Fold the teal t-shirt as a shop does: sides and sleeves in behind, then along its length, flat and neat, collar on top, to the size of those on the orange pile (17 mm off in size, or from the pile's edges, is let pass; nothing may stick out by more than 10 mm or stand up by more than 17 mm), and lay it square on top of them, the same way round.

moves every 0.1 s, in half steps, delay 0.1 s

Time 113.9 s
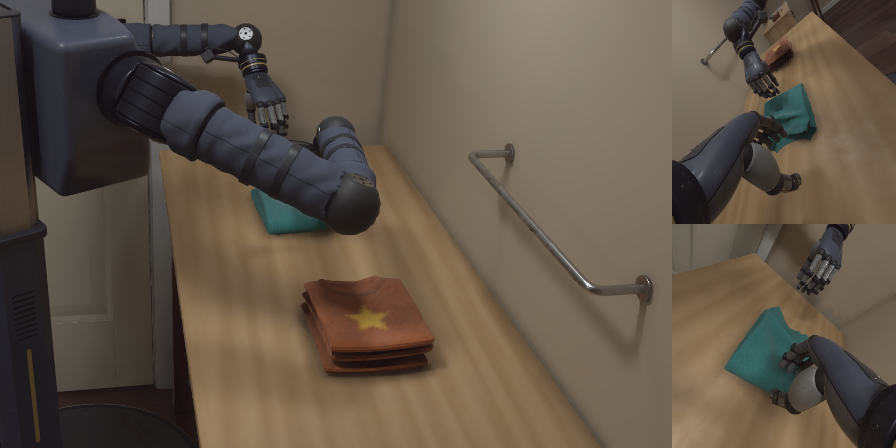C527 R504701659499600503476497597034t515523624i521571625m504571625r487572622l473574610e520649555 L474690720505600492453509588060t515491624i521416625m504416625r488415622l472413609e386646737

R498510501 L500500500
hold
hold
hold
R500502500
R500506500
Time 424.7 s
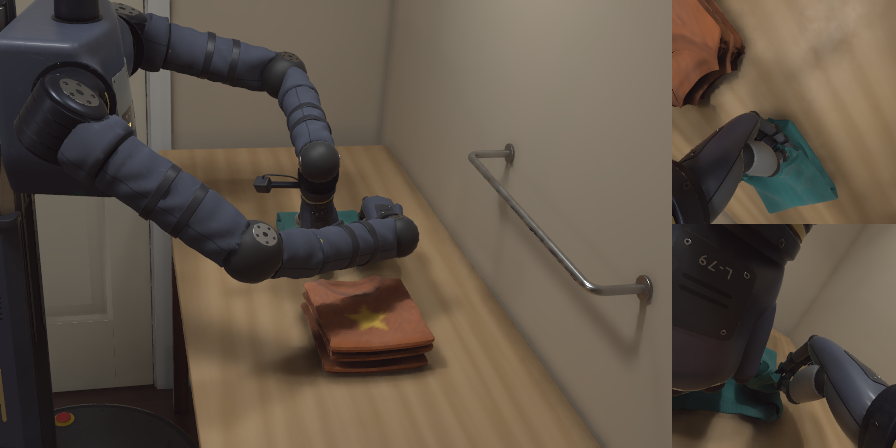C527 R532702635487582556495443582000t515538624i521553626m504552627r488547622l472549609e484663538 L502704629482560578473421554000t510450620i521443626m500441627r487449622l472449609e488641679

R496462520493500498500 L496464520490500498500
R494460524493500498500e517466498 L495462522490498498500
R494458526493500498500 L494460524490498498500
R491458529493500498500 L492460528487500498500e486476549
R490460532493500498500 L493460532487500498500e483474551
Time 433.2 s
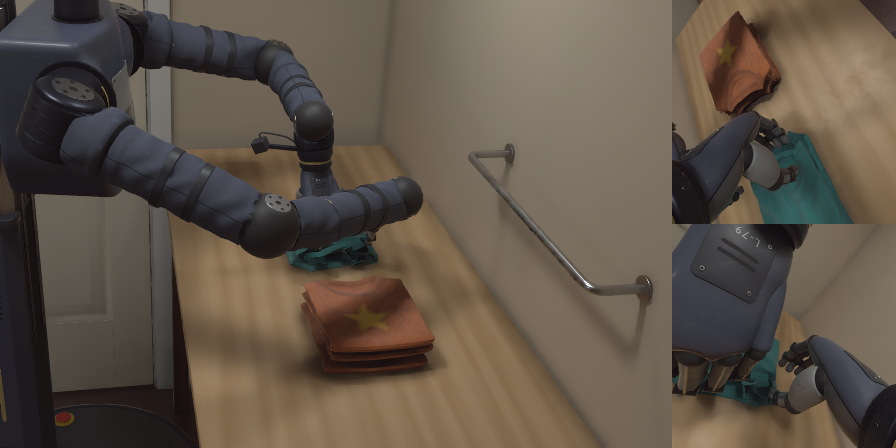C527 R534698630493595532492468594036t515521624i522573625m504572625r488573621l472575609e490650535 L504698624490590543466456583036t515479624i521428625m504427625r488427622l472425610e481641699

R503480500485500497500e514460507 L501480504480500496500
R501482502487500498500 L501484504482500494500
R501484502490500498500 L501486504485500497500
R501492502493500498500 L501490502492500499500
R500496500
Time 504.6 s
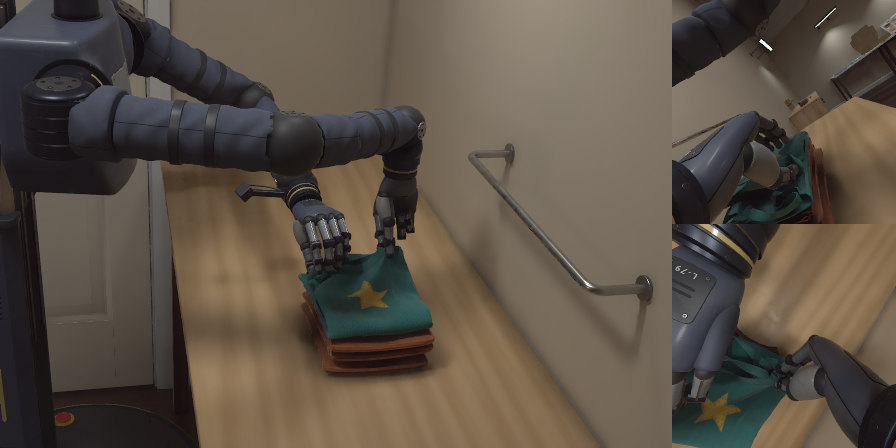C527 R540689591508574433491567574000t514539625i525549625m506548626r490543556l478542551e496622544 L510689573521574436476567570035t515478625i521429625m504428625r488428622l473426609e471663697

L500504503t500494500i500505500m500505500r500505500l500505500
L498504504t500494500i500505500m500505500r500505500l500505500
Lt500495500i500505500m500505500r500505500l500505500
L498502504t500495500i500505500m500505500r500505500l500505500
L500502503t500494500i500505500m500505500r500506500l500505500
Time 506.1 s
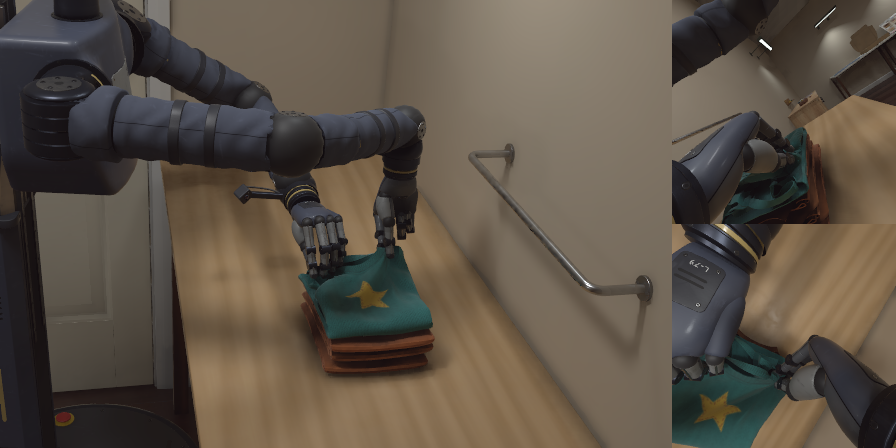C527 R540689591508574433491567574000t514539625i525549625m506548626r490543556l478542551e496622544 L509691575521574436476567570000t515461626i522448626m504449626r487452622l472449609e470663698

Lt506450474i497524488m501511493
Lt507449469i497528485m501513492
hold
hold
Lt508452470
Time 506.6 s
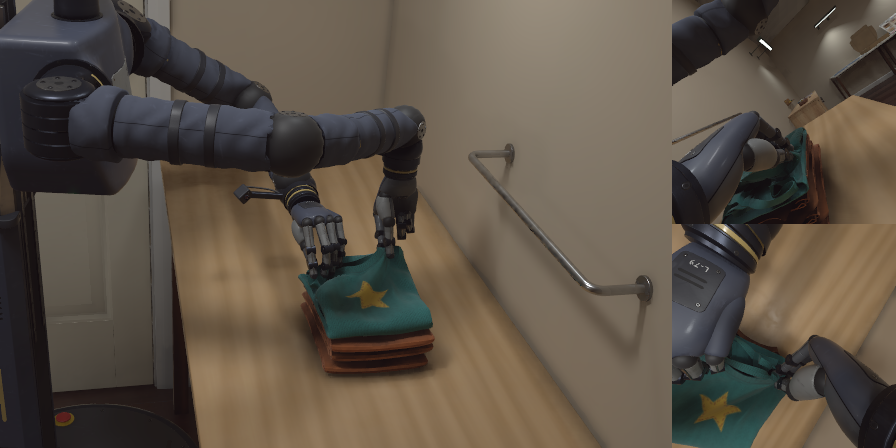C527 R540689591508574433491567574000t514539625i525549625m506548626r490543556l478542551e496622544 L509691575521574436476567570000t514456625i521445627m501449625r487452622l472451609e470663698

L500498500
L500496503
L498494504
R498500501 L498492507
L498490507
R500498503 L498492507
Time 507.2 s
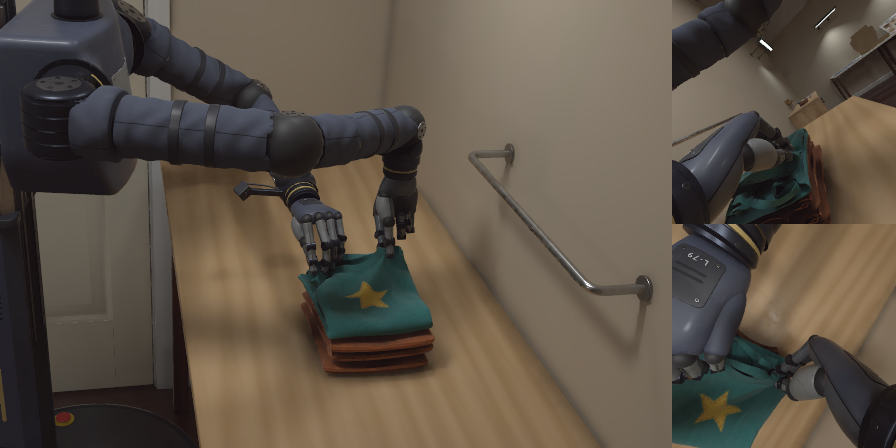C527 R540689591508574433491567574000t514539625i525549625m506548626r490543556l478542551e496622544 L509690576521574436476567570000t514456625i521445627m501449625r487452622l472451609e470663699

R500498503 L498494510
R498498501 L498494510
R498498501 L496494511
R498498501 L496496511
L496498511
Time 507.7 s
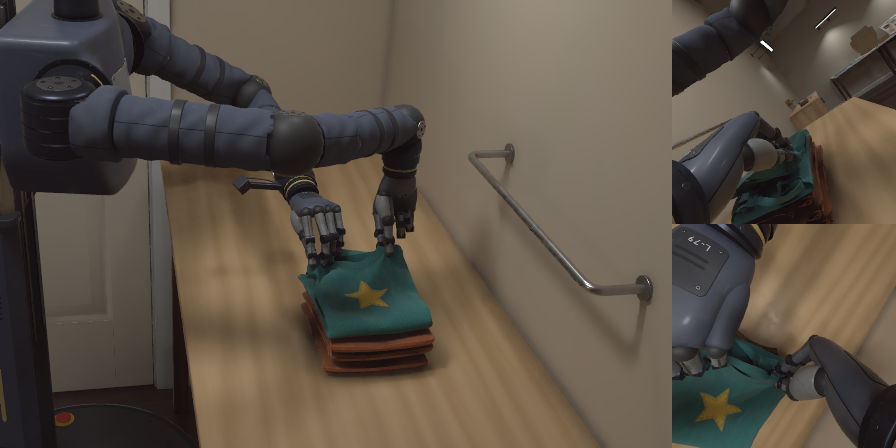C527 R540688592508574433491567574000t514539625i525549625m506548626r490543556l478542551e496621544 L508688579521574436476567570000t514456625i521445627m501449625r487452622l472451609e469661702

R500498503 L496500511
R500498503 L496500511
L497502508
R498500501 L497502508
L497504508
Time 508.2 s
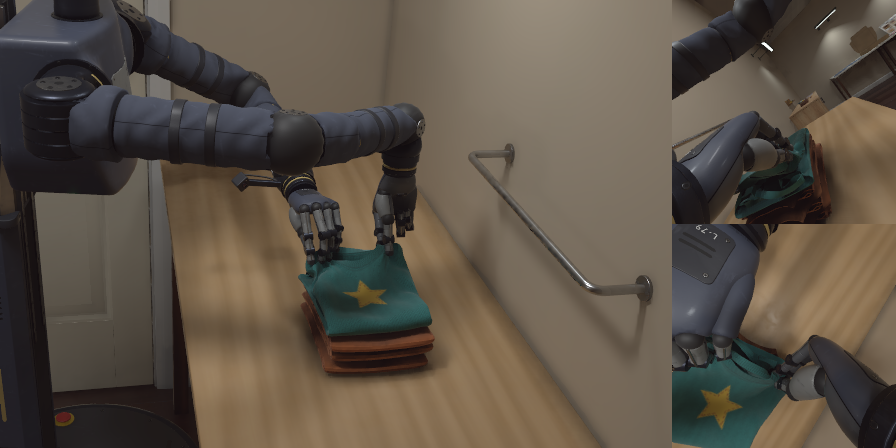C527 R540688592508574433491567574000t514539625i525549625m506548626r490543556l478542551e496621545 L507688582521574436476567570000t514456625i521445627m501449625r487452622l472451609e468660704

hold
hold
L500500500
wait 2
R500498503 L500498503
R500498506 L500498506
R498498507 L498498507
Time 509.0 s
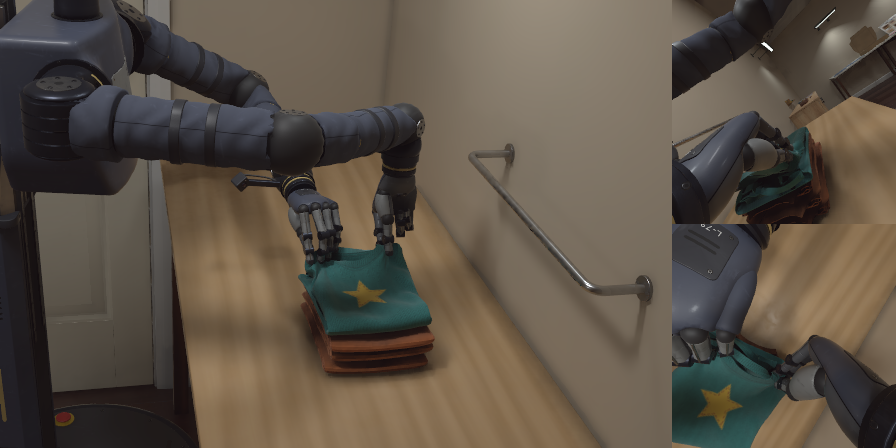C527 R540688593508574433491567574000t514539625i525549625m506548626r490543556l478542551e496621545 L507689583521574436476567570000t514456625i521445627m501449625r487452622l472451609e468660706

R498498507 L497498508
R497498508 L497498508
R498498510 L497498508
R498498510 L497498508
R498500510 L497498508
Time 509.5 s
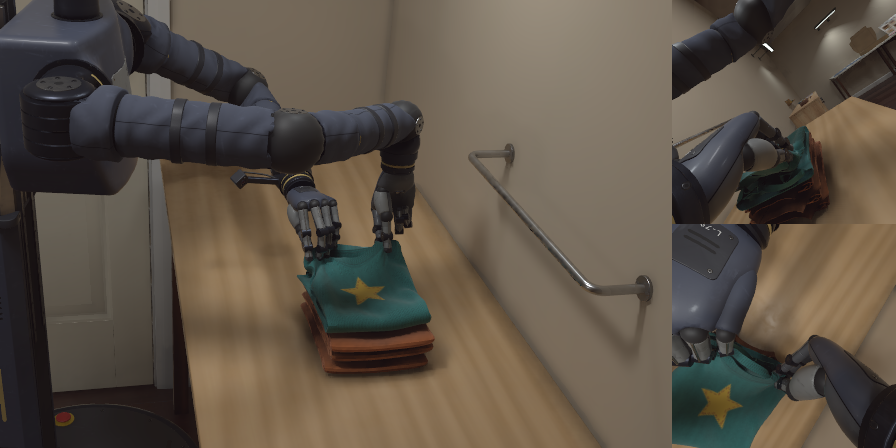C527 R540688595508574433491567574000t514539625i525549625m506548626r490543556l478542551e496621546 L506688585521574436476567570000t514456625i521445627m501449625r487452622l472451609e467659708

R499500508 L498500507
R499502508 L498502507
R498502507 L498502507
R497502508 L497502508
R499502508 L498502507
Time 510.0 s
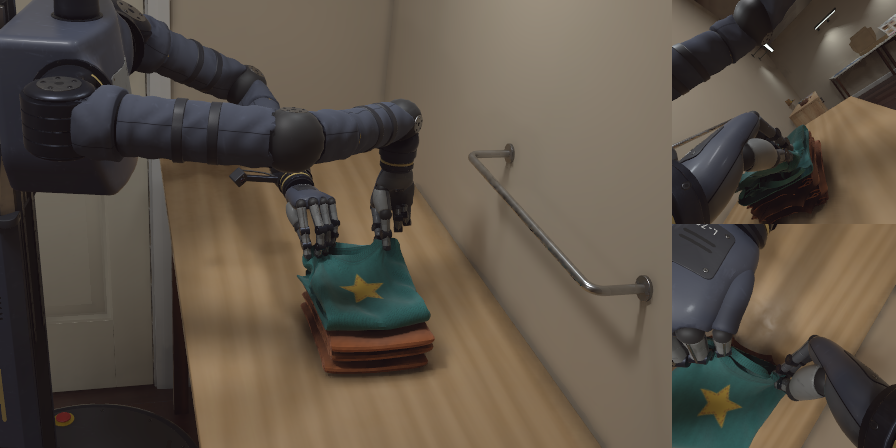C527 R539688597508574433491567574000t514539625i525549625m506548626r490543556l478542551e496622548 L506689587521574436476567570000t514456625i521445627m501449625r487452622l472451609e466658709

R499502508 L497502505
R500502506 L498502504
R500502503 L498502504
hold
hold
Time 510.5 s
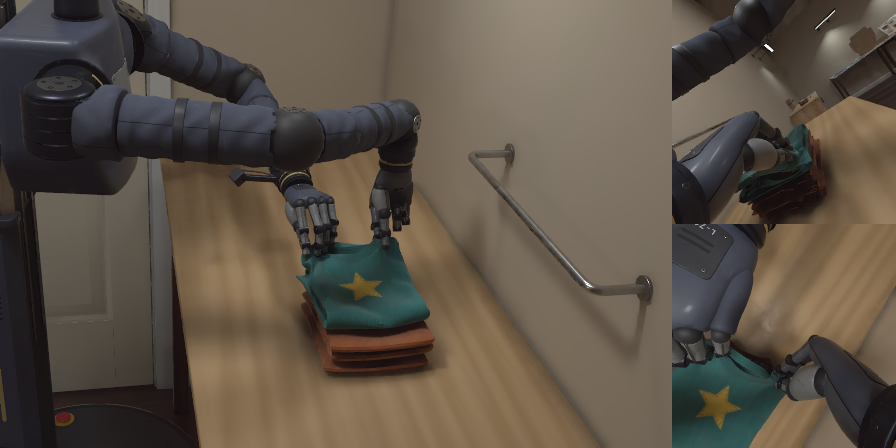C527 R539689599508574433491567574000t514539625i525549625m506548626r490543556l478542551e496622550 L505689588521574436476567570000t514456625i521445627m501449625r487452622l472451609e465658710

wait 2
R500502500 L500502500
R498504501 L498504501
R498508501 L497506500
R500508500 L498508501
R501508502 L498508501
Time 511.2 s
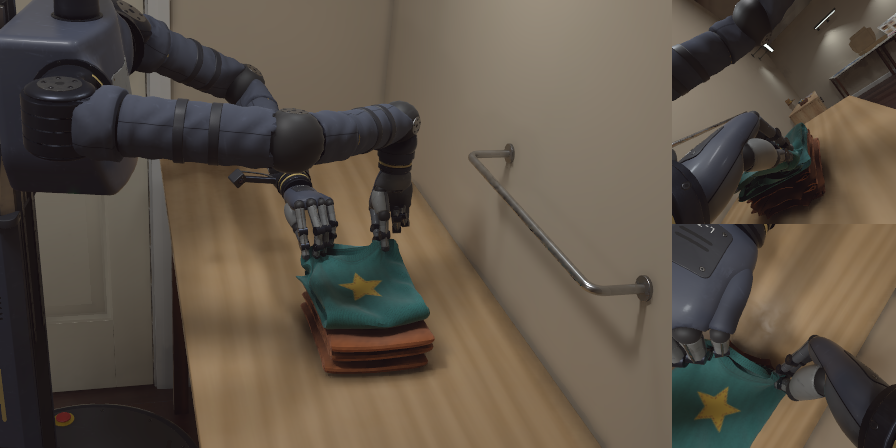C527 R539690599508574433491567574000t514539625i525549625m506548626r490543556l478542551e496623550 L505690588521574436476567570000t514456625i521445627m501449625r487452622l472451609e465658711

R500510503 L498508501
R498510501 L498506501
R500506500 L498504501
R500502500 L498502501
hold
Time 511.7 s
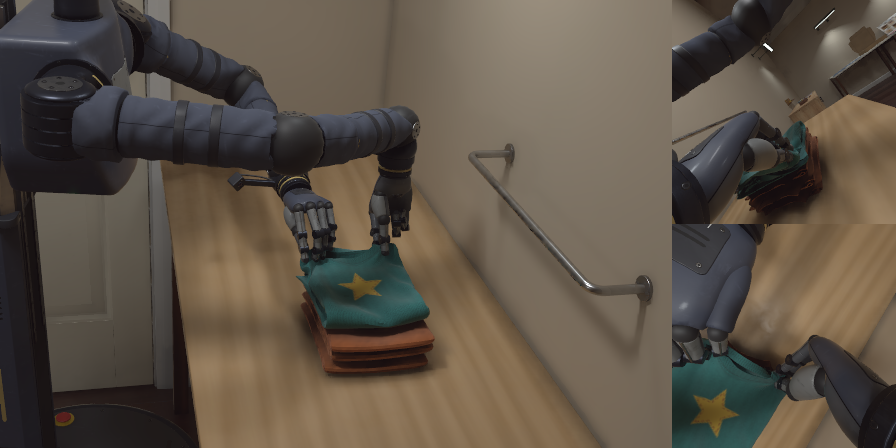C527 R539692599508574433491567574000t514539625i525549625m506548626r490543556l478542551e496624551 L505692589521574436476567570000t514456625i521445627m501449625r487452622l472451609e465659711

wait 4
R500498497t507546472i491478488m497478485 L500498497t508453471i497529485
R500496497t505534482i494487493m498487490r500499502l500499501 Lt505466482i498520491m503506496r500496500l499495501
R500494494t502509495i499505500m500505497r500498506l501498505e499488493 L502496496t502494495i499499498m502495498r499485501l499488501
R501494492t501490499i500517501m500518500r501497507l501497506 L502494493t500515499i499487500m502487500r500483500l500483500
R502492490t500485500i497518500m499518500r500499507l501498507 L502492490t500519499i499485499m501485500r501488500l500486500
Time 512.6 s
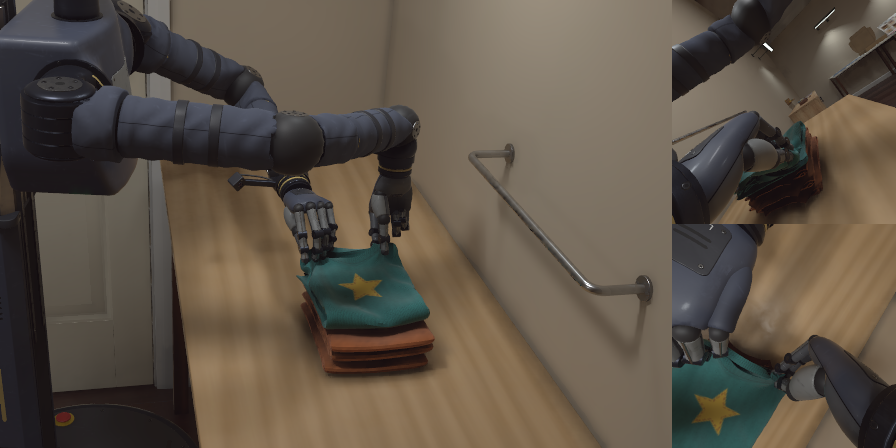C527 R539691599508574433491567574000t515540624i527549625m507551625r490541558l478541552e496623550 L505691588521574436476567570000t515456625i522444627m503447625r487448622l472447610e465659710

R502490490t500482501i498517499m499516501 L502492490t500522500i500488499m502486501r501491499l501494499
R499492493t500491501i498507499m500506500r500501503l500500502 L502494496t500510501i500497499m501494501l501494499
R499496498t500498500i499501500m501500500r500500502l500500501 L500494500t500502500m500499500
R498496504 L500494503i500502500
R497496505 L501496504t500498500
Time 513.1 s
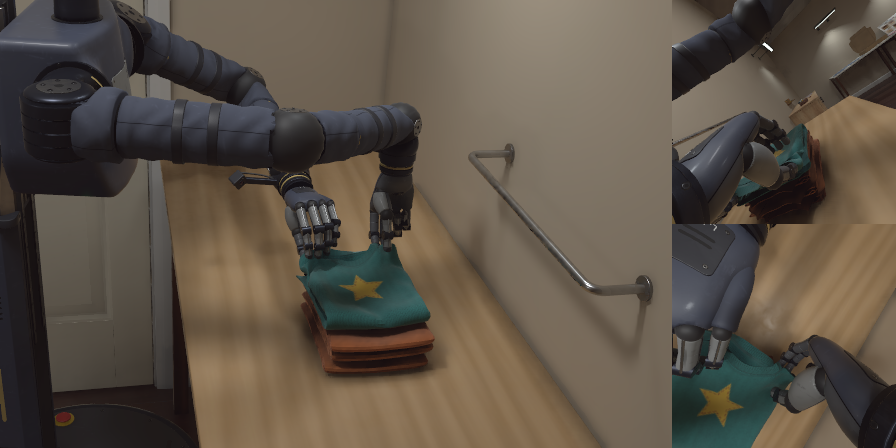C527 R539690597508574433491567574029t515525624i524569625m506569625r490540565l479539559e496622548 L505690587521574436476567570029t515476624i521431625m504431625r488432622l473431609e466659709

R498498507t500501500m500499500 L500498506i500501500
R497500508 L497498508
R498500510 L496498511
R496500511 L496500511
R496500511 L496500511
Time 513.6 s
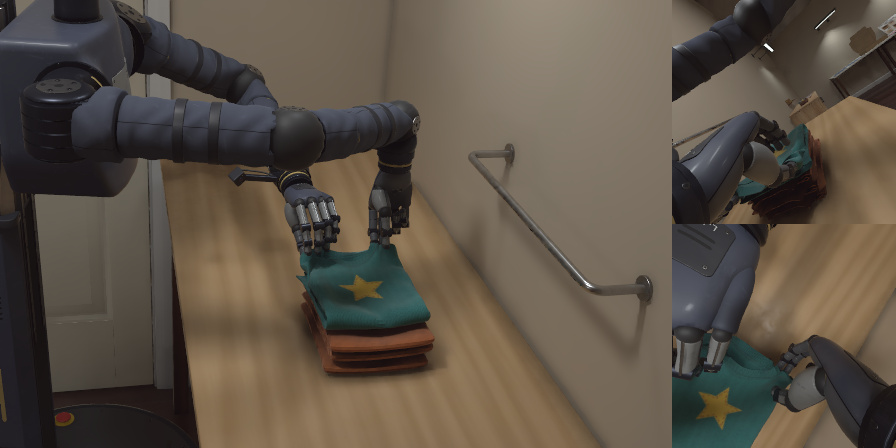C527 R539689599508574433491567574026t515526624i524567625m507567625r490540566l479539559e496622550 L505689589521574436476567570026t515474624i521433625m504432625r488432622l473430609e465658711

R498502510 L496500511
R498500510 L499500511
R496500511 L499502511
R496500511 L498500510
R498500510 L497500508
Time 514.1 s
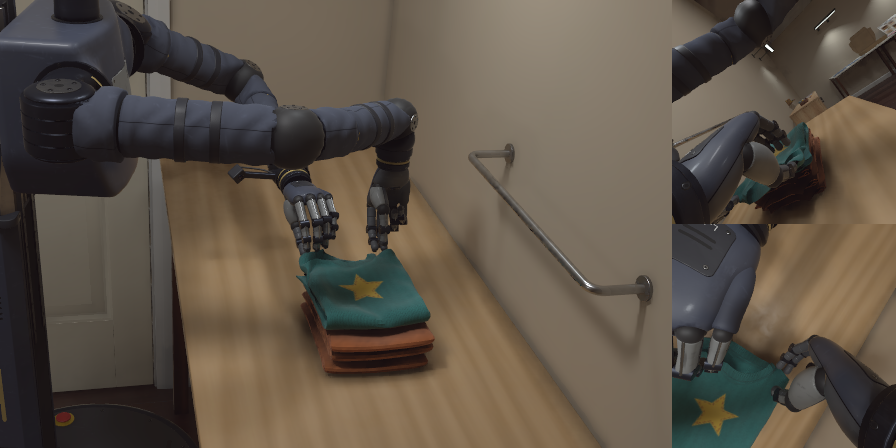C527 R538689602508574433491567574026t515526624i524567625m507567625r490540566l479539559e496622552 L504689592521574436476567570026t515474624i521433625m504432625r488432622l473430609e464656713

R498500510 L497500508
R499500508 L497500508
R498500507 L498500507
R497500505 L498500507
hold
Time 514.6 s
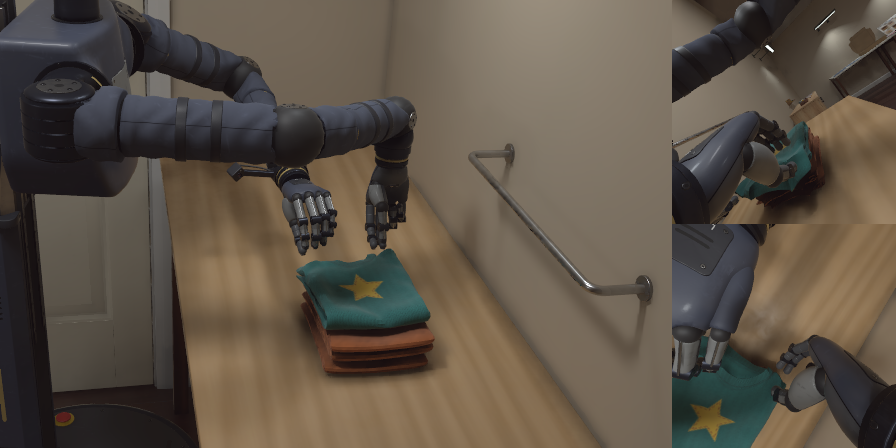C527 R537689604508574433491567574026t515526624i524567625m507567625r490540566l479539559e496623554 L504689594521574436476567570026t515474624i521433625m504432625r488432622l473430609e463655715

R500500500
hold
hold
R500500500
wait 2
R500492497506500500500 L502492499504500502500
R500484494508500501500 L502484496508500503500
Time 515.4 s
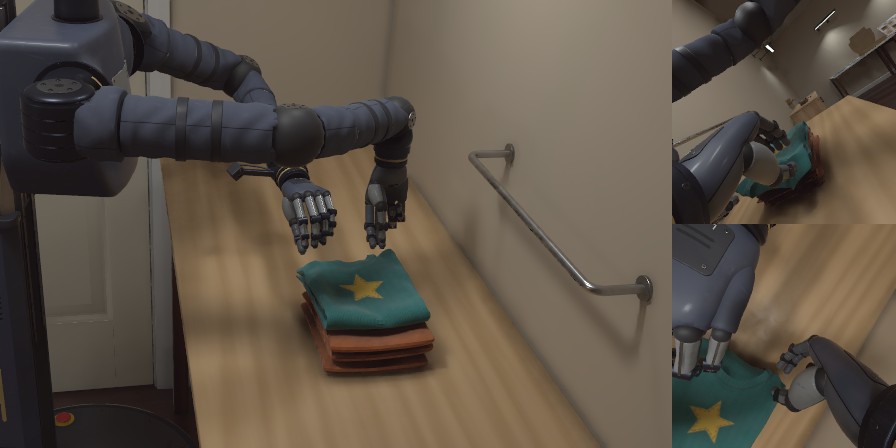C527 R537689605508574434491567574026t515526624i524567625m507567625r490540566l479539559e496623555 L504689594521574436476567570026t515474624i521433625m504432625r488432622l473430609e463655716

R502480490511502501500 L502480493511498504500
R502478490514502501500 L502480490511498504500
R502478487514502501500 L505478488512498505500
R503480485514502501500 L505478485515498505500
R504480480515502503500 L506480482515500505500
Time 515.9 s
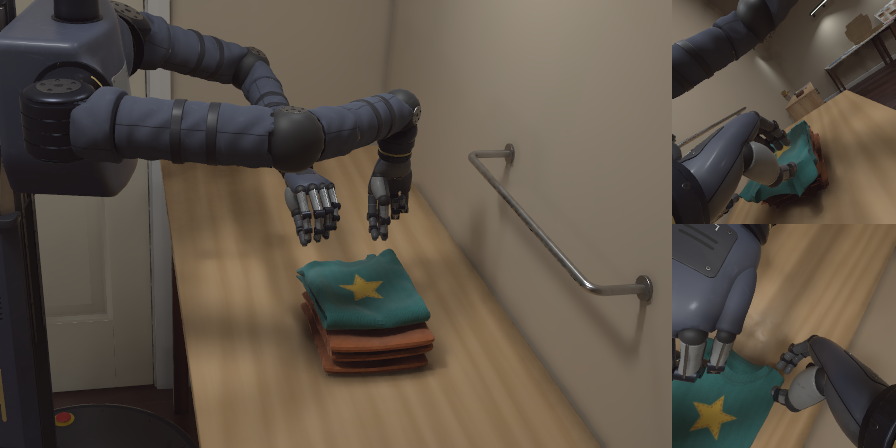C527 R538684602507582443491558581026t515526624i524567625m507567625r490540566l479539559e496621547 L505684593519581445472558576026t515474624i521433625m504432625r488432622l473430609e467650714

R506480476518500503500 L506480479515500505500e536458474
R506482474520502502500 L508482475518498506500e538458467
R505484469520502502500 L508484472518496506500
R507488465520502502500 L510486468519498507500
R507490462520502502500e487502445 L513490466519498507500
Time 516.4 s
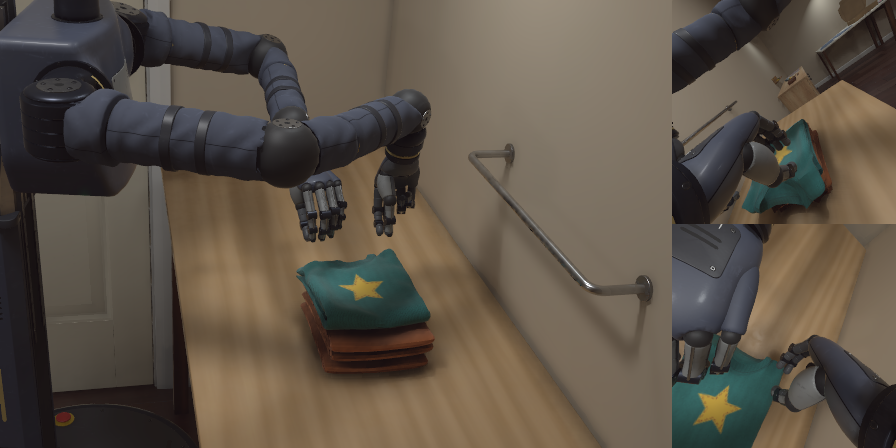C527 R539680596505590458491543590026t515526624i524567625m507567625r490540566l479539559e495621534 L506680587515590458468544584026t515474624i521433625m504432625r488432622l473430609e477640707

R509494458518502503500 L513492463518498506500
R511496454518502503500 L512496458516498507500
R509500452520502502500 L513498454516498507500
R510502450520502502500 L515502453518498506500
R511506448518502503500 L515504453518498506500
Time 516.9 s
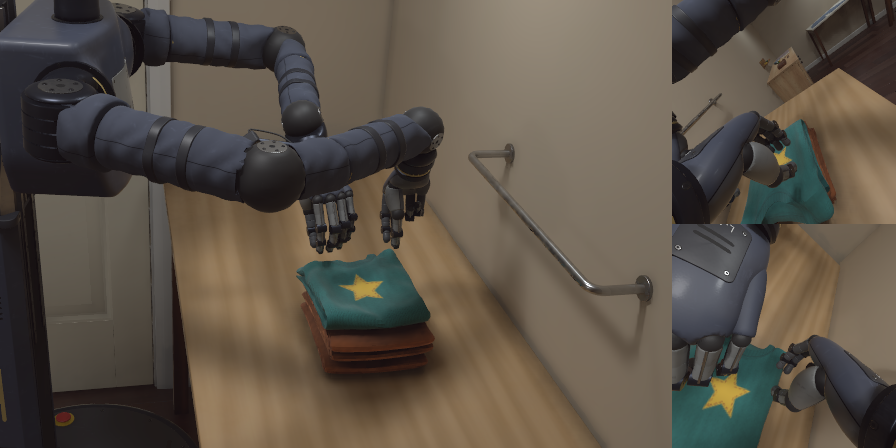C527 R542679585503597474493526596026t515526624i524567625m507567625r490540566l479539559e490624520 L510679576509596474465527589026t515474624i521433625m504432625r488432622l473430609e486631691

R511508448517502501500 L516506452516498507500e519472431
R511510448517502501500 L516510452515498505500e515478429
R511510448517502501500 L515510453514498504500e513486426
R511514451514500501500e481520472 L512512453514498504500e508492433
R509514455513500502500e483514477 L512510456511498504500
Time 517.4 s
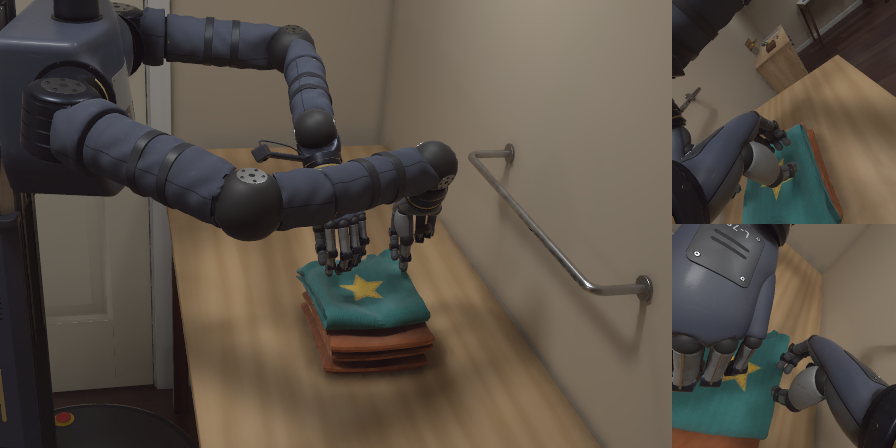C527 R545682571501600490494510599026t515526624i524567625m507567625r490540566l479539559e485629509 L514682564504599489462511592026t515474624i521433625m504432625r488432622l473430609e491625672

R509510458511502501500 L511510461510498502500
R505512466508502501500 L510512468510498502500e498514452
R504506480506500500500 L506506482
hold
L501500502
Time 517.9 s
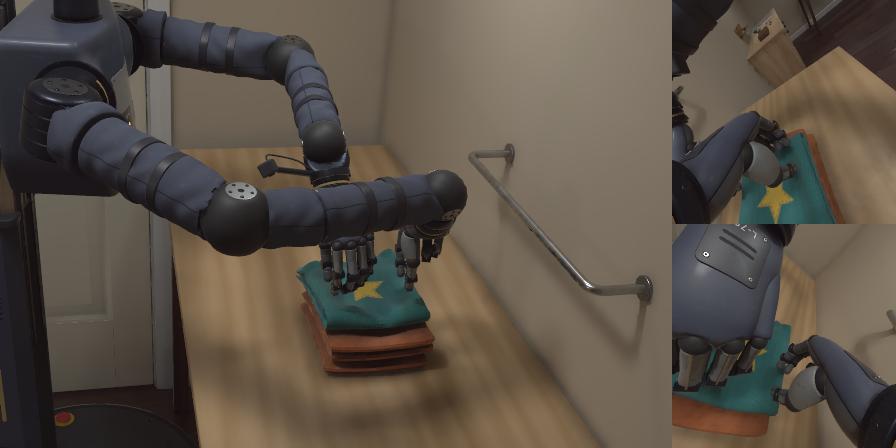C527 R547684563500600499495501600026t515526624i524567625m507567625r490540566l479539559e481632505 L516684556501600497461503592026t515474624i521433625m504432625r488432622l473430609e491626658

hold
hold
hold
R499502498 L500502500
R500506500 L500506500
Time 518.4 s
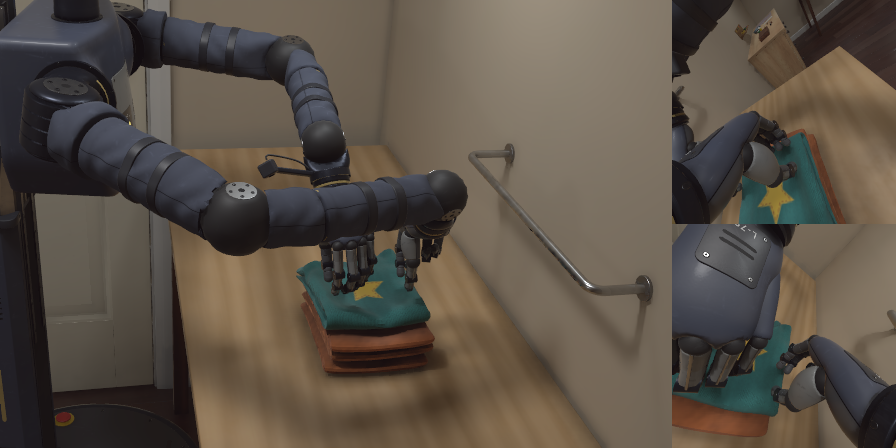C527 R546684563500600498494502600026t515526624i524567625m507567625r490540566l479539559e482632505 L516684556502600497461504592026t515474624i521433625m504432625r488432622l473430609e491626658

R500510497 L500510500
R500512497 L500512497e499516496
R500512497 L500512497e499520496
R500510497 L500512497e497520500
R500510497 L502510499e497516500
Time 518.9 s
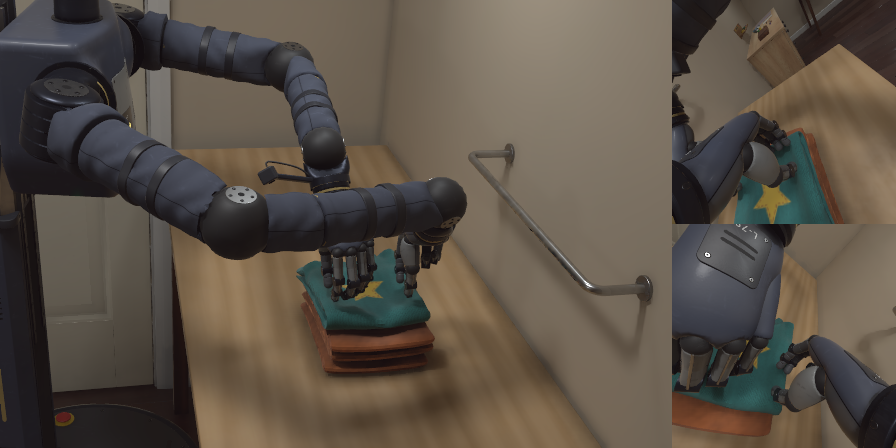C527 R547687563500600498494502600026t515526624i524567625m507567625r490540566l479539559e481634505 L516687555502600497461504592026t515474624i521433625m504432625r488432622l473430609e491629658

R499510498 L502510499e497514500
R499512498 L499512498e499514496
R500512497 L500512497e497516497
R500512497 L500510497e497516497
R502510499 L500510497e497514497
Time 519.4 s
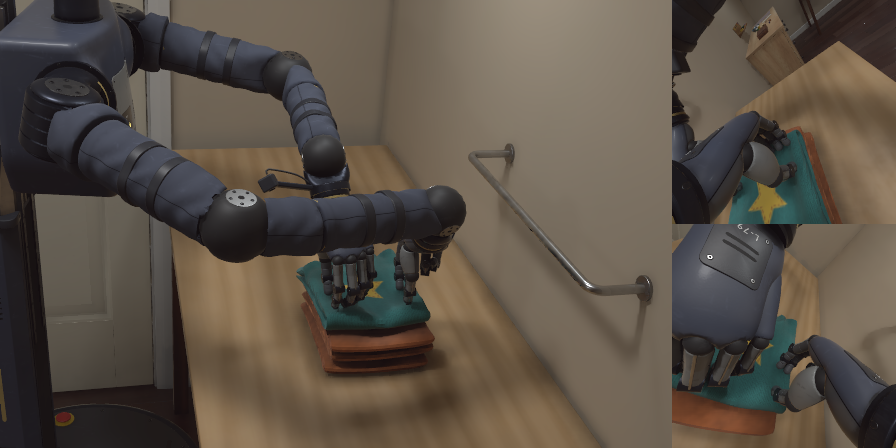C527 R547690562500600498494502600026t515526624i524567625m507567625r490540566l479539559e481635505 L517690555502600497461504592026t515474624i521433625m504432625r488432622l473430609e491634657

R500510500 L500510500e499512496
R500508500 L500510500e497516497
R500508500 L500510500e496520498
R500508500 L500510500
R500508500 L500508500
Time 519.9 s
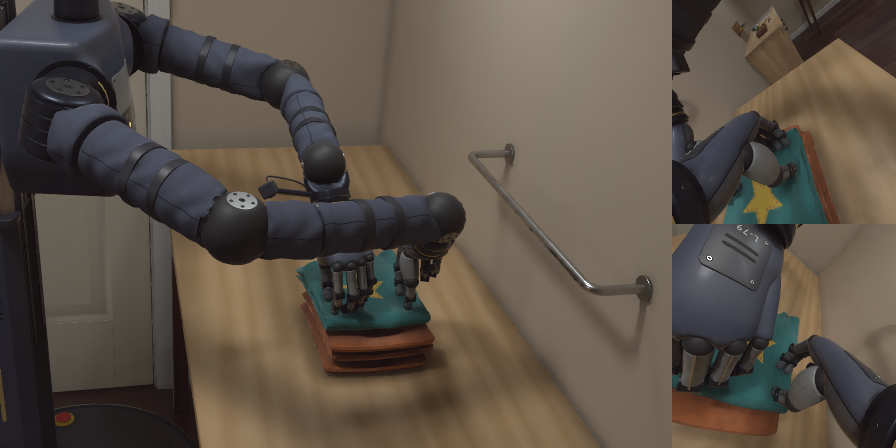C527 R547693562500600498494502600026t515526624i524567625m507567625r490540566l479539559e481636505 L517693555502600497460504592026t515474624i521433625m504432625r488432622l473430609e490638657

R500508500 L498508501
R500508500 L500508500
R499510498 L500510500
R499510498 L500510500
R500510500 L500510500
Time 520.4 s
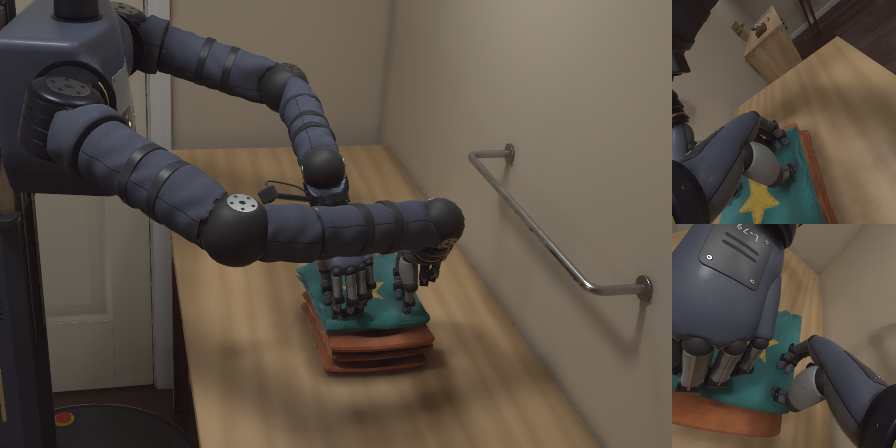C527 R547695562500600498494502600026t515526624i524567625m507567625r490540566l479539559e481637505 L517695555502600497461504592026t515474624i521433625m504432625r488432622l473430609e489639656

R500510500 L500510500
R500512500m499501500 L500510500
R502512499 L500512500
R502500499t500500501 L502500499
hold
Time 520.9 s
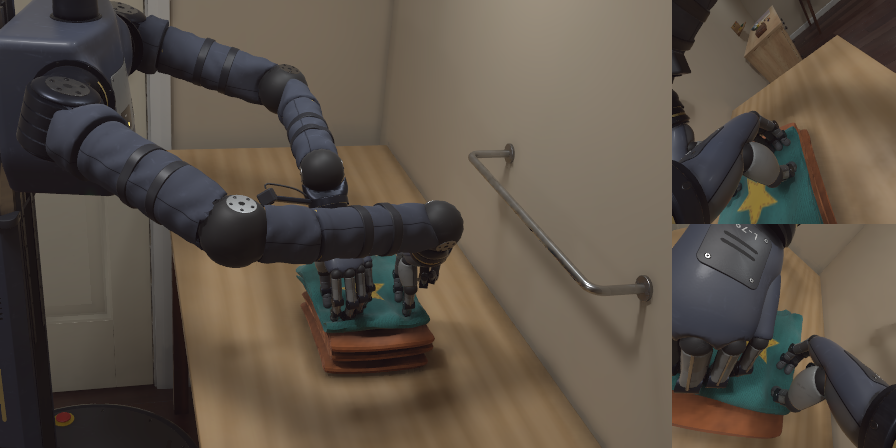C527 R547696562501600499494501600026t515526624i524567625m506567625r490540566l479539559e481638506 L517696555502600497461504592026t515473624i521433625m504432625r488432622l473430609e489640656

hold
Ri500500501 L500504500
hold
hold
R500504497t500500499i500501500m501501501 Lm500500501
hold
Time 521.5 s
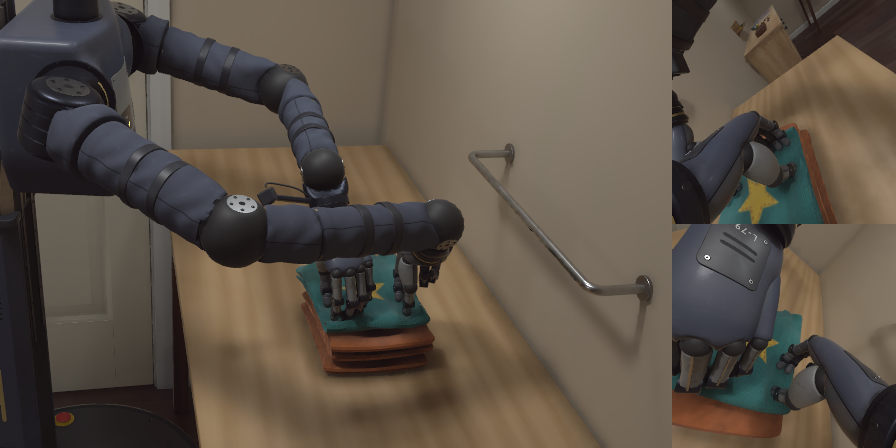C527 R547695562500600498494502600026t515526625i524567626m506567625r490540566l479539559e481638506 L517695555502600497461504592026t515474624i521433625m504433625r488432622l473430609e489640656

R502504496 L500504497
R500504494 L502504496t500501500i501499500
R502504493t499499500 L503504495
R503504492 L502502493
R503504492 L502504493i500498501m501499500
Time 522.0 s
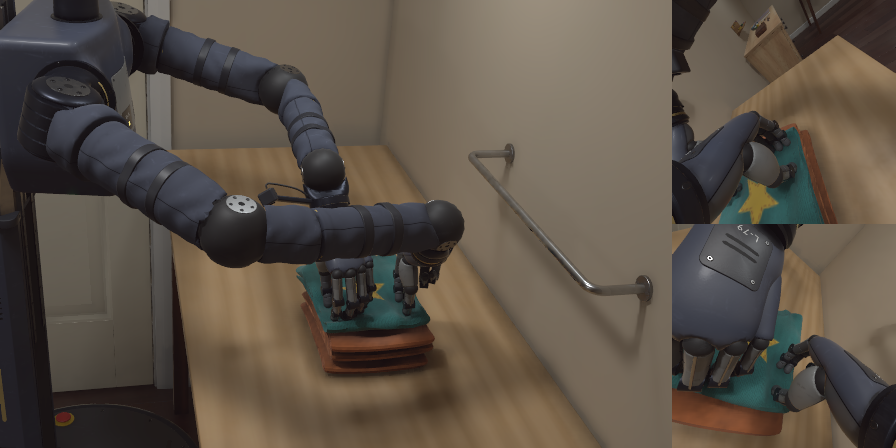C527 R547695561500600498494502600026t515527624i524568626m507568626r490540566l479539559e481638505 L517695554502600497461504592026t515475624i521433625m504433626r488432622l473430609e489640655

R502504490t499498501i501499499 L503504492t501499500
R502504490m499499500 L503504492t501498500
R502504490i500498499 L502504493
R503504492 L501504492
R503504492m500499499 Lt500497500m499498500
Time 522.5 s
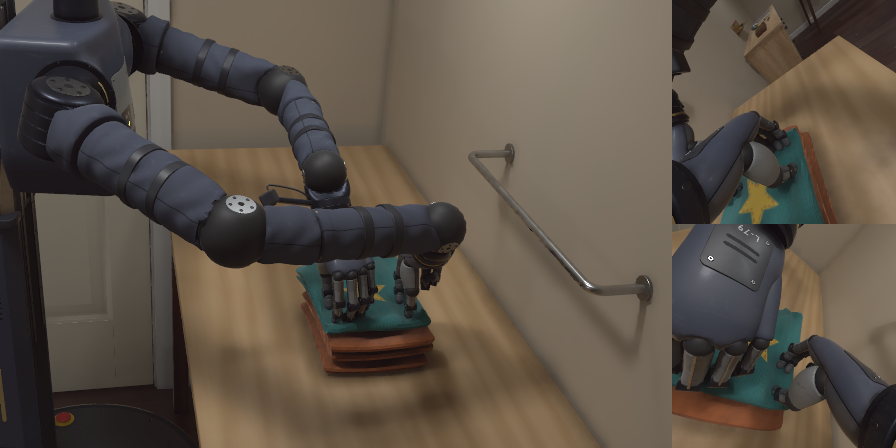C527 R547695560500600499494501600026t515527624i524567625m506568626r490540566l479539559e481638505 L517695553502600497460504592027t515475624i521434626m505433625r488432622l473430609e489640654

Rt500497500i500499500 L502502493
Li499497500
Rt500497501m500499500 Lm500498501
R502502496t500497501i500500501
hold
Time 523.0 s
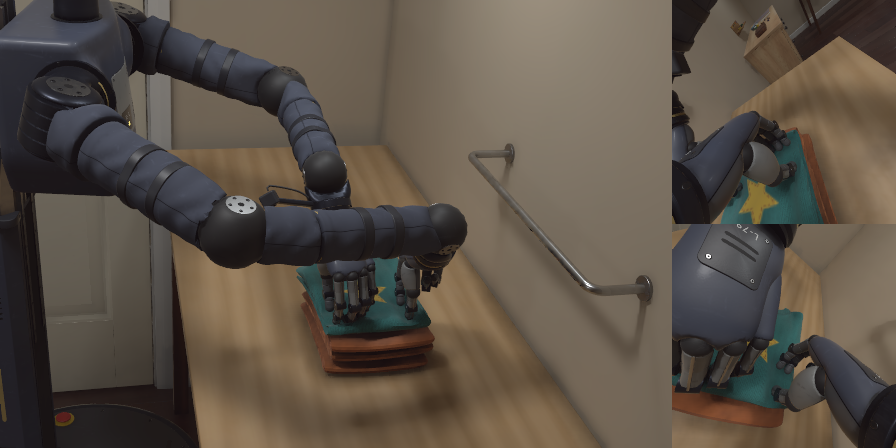C527 R547695559500600498494502600025t515527624i524567625m506567625r490540566l479539559e481638505 L518695552502600497461504592025t515473625i520432625m504433625r488432622l473430609e489640653

hold
Rt501497500 Li501498501
Ri499500500 L502504499
R502506496 L502506499t501500500i501499501
Li500499500
R500506497 L500506497i500499500
R500508497i500500499 L500508497t500501500
R502508496
R502508496t500499500m500500501 Li500499500
R502508496
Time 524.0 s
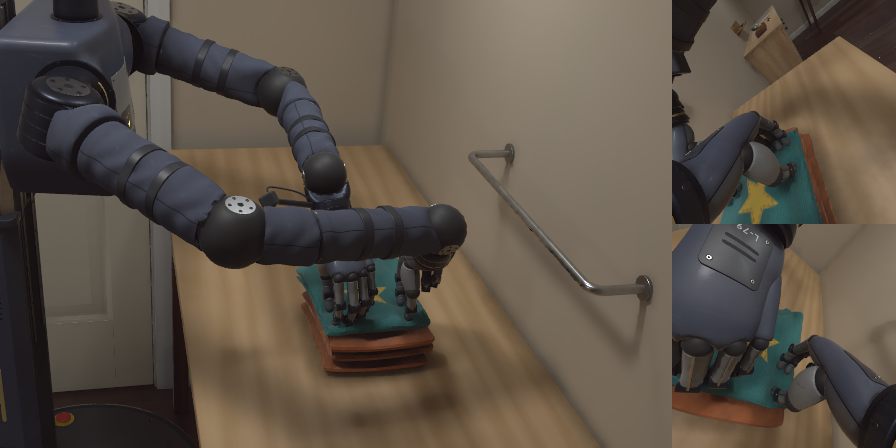C527 R547696559500600499494501600027t515525624i523567625m506567625r490540566l479539559e481638505 L517696552502600497461504592026t515473624i521432626m504433625r488432622l473430609e489640653

R502508493 L502508496
R503510492m501501500 L502508493m499499501
R504510489 L502508493
R504510489t499499501 L503508492
R502510487t500502500m499497499 L503508492
R502508487t500506499i500497500m499494499r500500498l500500498 L502508490
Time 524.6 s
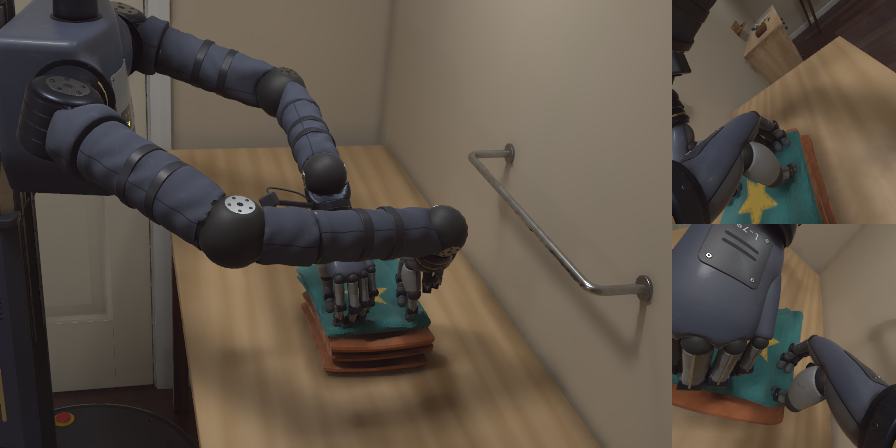C527 R548696558501600499494501600026t516527624i523568625m507569626r490540566l479539559e481638505 L518696551502600497460504592026t515475625i521433625m503434625r488432622l473430609e489641652

R502510487t500510497i500495499m499492498r500500497l501500497 L503510492
R504510489t500506498i500496499 L502510493t501498499m501497500
R503508492t500502500m500497500r500500497l501501497 L502508493
Rt500498501i500499500r500500497 Lt502496499i501498500
Rt499496502m500501501 Lm500497501
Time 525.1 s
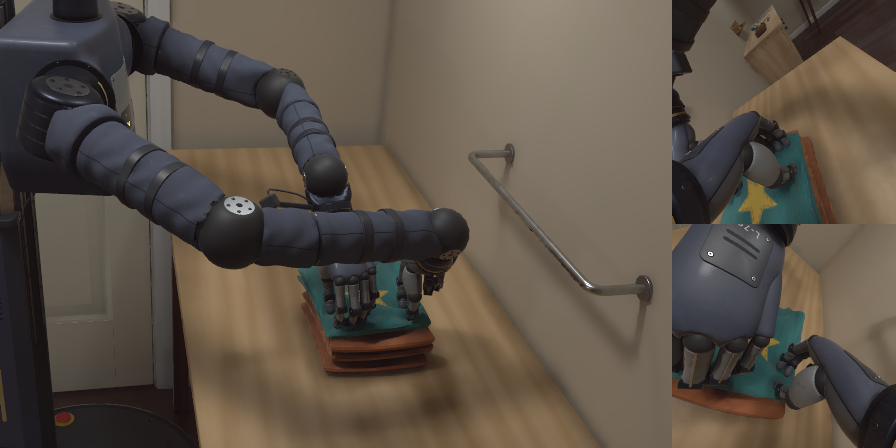C527 R548696556500600499494501600014t516535622i524566624m506562624r490540563l479539556e481638505 L518696550502600497461504592028t514476624i521433625m504433625r488432622l473430609e488641650

Rr500501498 Lt501495499i500501500m500500501r500506500l500506500
Rr500501500 Lt501490498i499505499m500502500
Rr500501501l500500501 Lt502484496i499508498m500504499
Rr500500502l500500502
Rt499497500r500500502 Lt501491498i500504499r500501500l500501500
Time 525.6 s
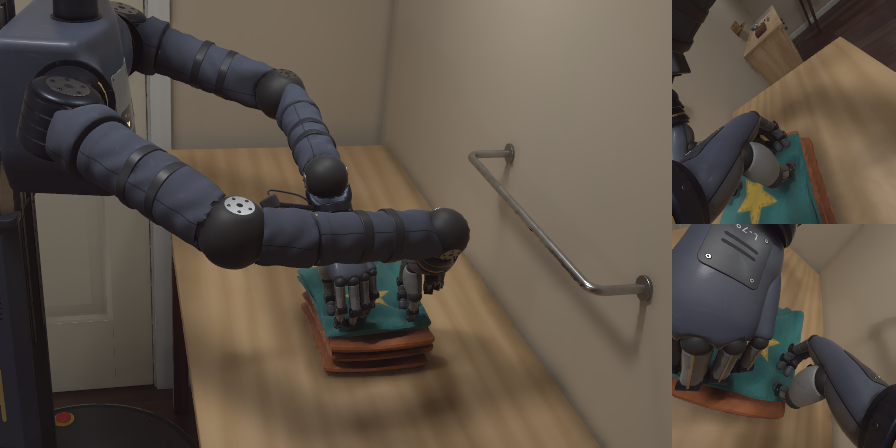C527 R548696556500600499494501600016t516533624i524566625m506562625r490541561l479540555e481638505 L518696549502600497461504592019t515469623i521437624m504435625r488437622l473435609e488641650

Rr500500502l500499502 Lt500499500i500501500r500502500l500502500
Lt500503501i500499501
Lt500504502i500498501m500500501r500502500l500502500
Rt500497501r500500501 Lt500504502
Rl500500501 Lt500504502
Ri500499500 Li500499501r500502500l500501500
R502506496t499497501i500500501m500501501 Lt500504501i500498501r499500500l499500500
R502504496t499495501i500501501m500504501r500500501 L500502500t500507501i500495501m500497501r500495500l499495501
R502502496t499493501i500503501m500506501r500500502l501500501 L501500502t500509502i500492501m500495501r500491500l500491500
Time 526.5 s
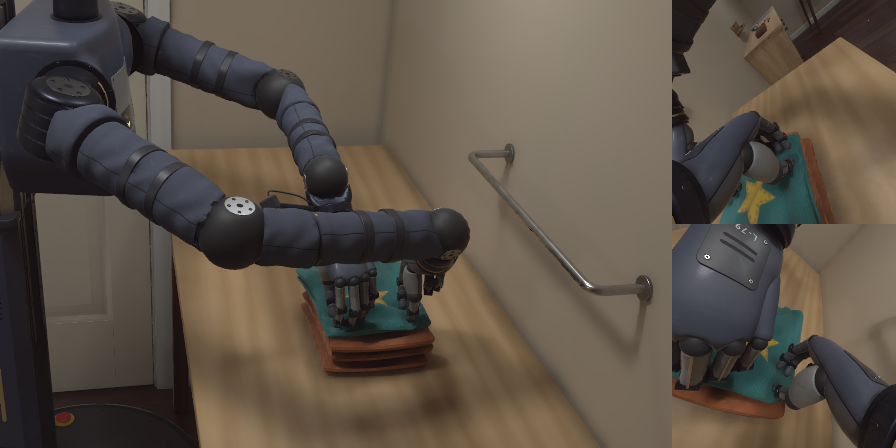C527 R548696556500600499494501600018t516531624i524566625m506563625r490541564l478539558e481638505 L518696549502600496461504592013t515466623i521439625m504436625r488441622l473439609e488641650

R502500496m500506500 L501498502t500509501r500491500l500491500
R500498497t500494500i500502499m500506500 L500498500t500508501i501494500m500495500r500494500
R500496500 L500496500t500507500i501496500
R500490500t500497500m500503500 L500490500t500506500i501497500m500497500l500499500
R500484500t500499500 L500484500m500499500
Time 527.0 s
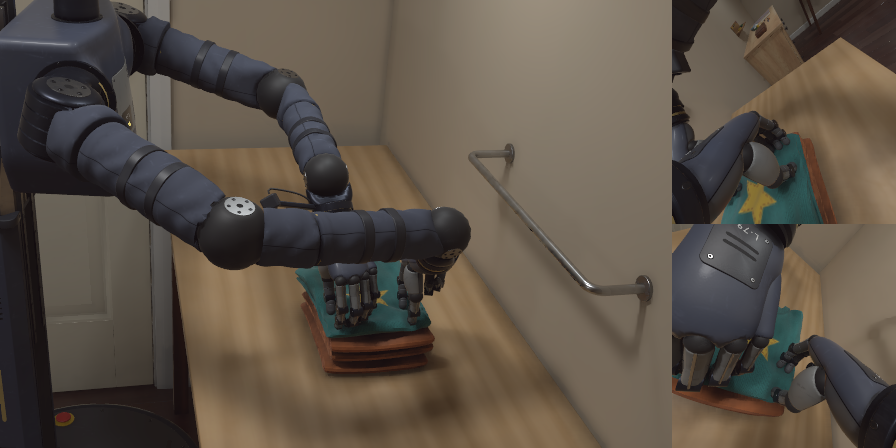C527 R548695556500600498494502600030t515524624i524569625m506569625r490541566l479539559e481638505 L518695549502600497461504592029t515475624i521431625m504431625r488431622l472429609e488640650

R502480499t500501500i500501500 L502480499i500499500
R500476497t501505499i499499500m500498500r500500499 L503478497t500494500i499502500m500501500r500504500l500504500
R500476494t501511498i499496500m500495499r500500497l500500498 L502476496t501485497i499506499m500503499
R501478492t500500501i500501500m500500501r500499500l500500499 L502478493t502477494i499511497m500506498
R502480490t500497501i500501501m500500501l500500501 L502482490t500502500i500500501m500500501r500499500l500499500
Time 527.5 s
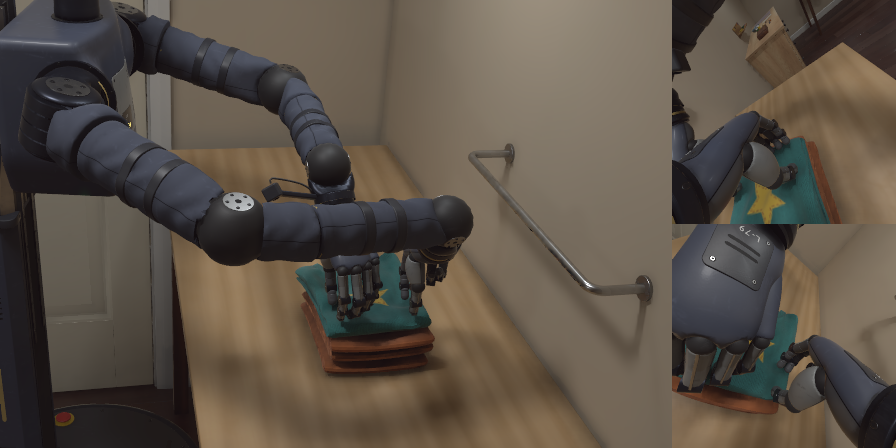C527 R548690555500600498494502600026t515528623i523569625m506569625r490541565l479539559e480636504 L519690548502600497461504592028t515473624i521431625m504430625r488433622l472431609e489638650

R504484489 L504484489i500496501m500498501r500496500l500496500
R502488490 L502488490t499514504
R502492490t500499500 L502492490m500499500
R502496493 L502496493
hold
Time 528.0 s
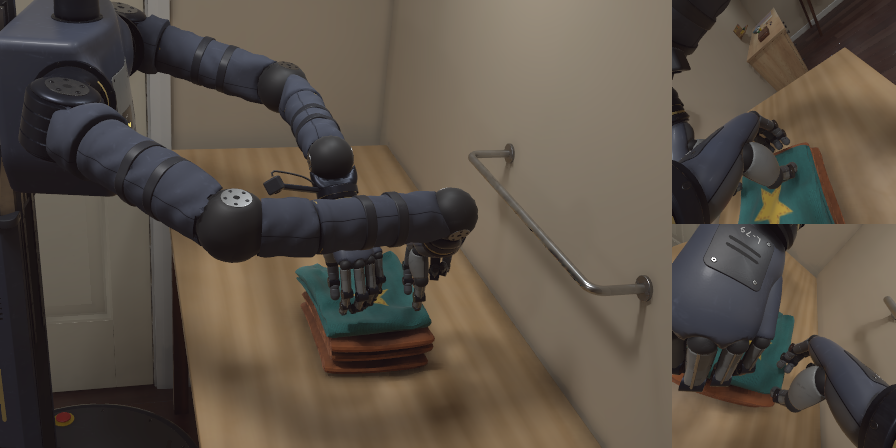C527 R549686552500600498494502600030t515525624i523570626m506569626r490540566l479539560e480634503 L519686546502600497461504592030t515475624i521431625m504430625r488430622l472428609e489636647

hold
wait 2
R498500501 L501500502
R501500504 L501500504 B500500498
R502500506 L502500506 B500500495
R502500509500498500500 L504500507500498500500 B500500491
